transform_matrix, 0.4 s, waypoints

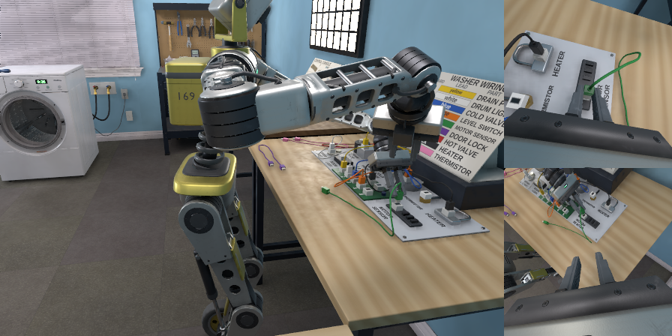R 415 -320 274, 26 52 -81, 90 -44 0, 28. L 523 -74 63, 14 -65 -74, -98 -22 1, 17. Base. Camera 133 -990 515, -3 92 -39, 100 3 0
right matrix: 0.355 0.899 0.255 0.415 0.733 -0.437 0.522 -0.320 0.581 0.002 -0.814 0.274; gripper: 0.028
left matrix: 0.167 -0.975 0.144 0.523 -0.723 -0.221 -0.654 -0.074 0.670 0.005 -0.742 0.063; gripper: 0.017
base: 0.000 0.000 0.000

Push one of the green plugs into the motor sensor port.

right matrix: 0.355 0.899 0.255 0.415 0.733 -0.437 0.522 -0.321 0.581 0.002 -0.814 0.274
left matrix: 0.167 -0.975 0.144 0.523 -0.723 -0.221 -0.654 -0.074 0.670 0.005 -0.743 0.054; gripper: 0.000
